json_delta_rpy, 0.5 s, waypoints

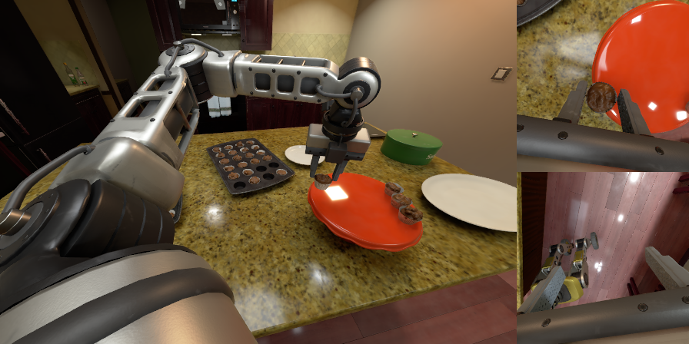R 300 -355 396, 0 0 -100, 0 -100 0, 110. L 442 221 192, 17 12 -98, 57 -82 -1, 42. Base. Head 49 35. Camera 97 67 440, 53 62 -58, 76 -65 0

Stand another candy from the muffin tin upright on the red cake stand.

{"right": {"position": {"x": -0.3, "y": -0.6, "z": -0.4}}, "left": {"position": {"x": 28.2, "y": -114.4, "z": -8.1}, "rotation": {"roll": -0.1, "pitch": -0.4, "yaw": -3.5}, "grip": 0.37}, "base": {"forward": -0.3, "left": 0.0, "turn_left": 0.0}, "head": {"pan": -0.3, "tilt": -0.1}}
